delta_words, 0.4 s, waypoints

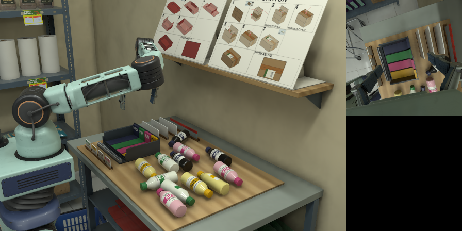R -161 529 1582, -16 97 21, 83 1 56, 138. Base. Camera 726, 0 34 94, 100 1 0

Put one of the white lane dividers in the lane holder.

R right 23 down 43 away 42 tipaway 1 close 46 B500500500
